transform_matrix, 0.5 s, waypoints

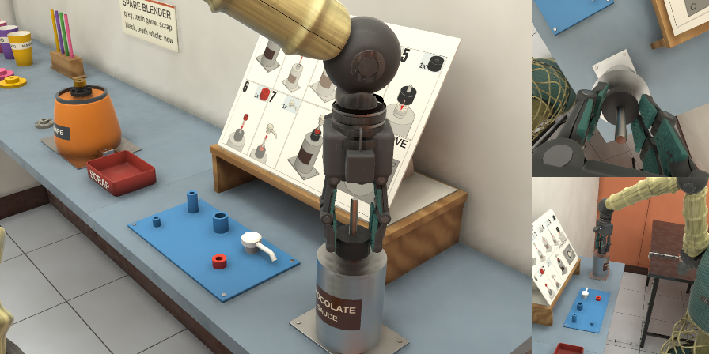R 463 -537 171, 1 0 -100, 11 -99 0, 44. Camera -240 -538 599, 88 14 -45, 15 -99 -2
matrix: 0.994 0.110 0.007 0.463 0.110 -0.994 -0.002 -0.537 0.007 0.002 -1.000 0.171; gripper: 0.044

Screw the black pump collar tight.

matrix: 0.987 -0.162 0.007 0.465 -0.162 -0.987 -0.003 -0.537 0.007 0.001 -1.000 0.172; gripper: 0.042
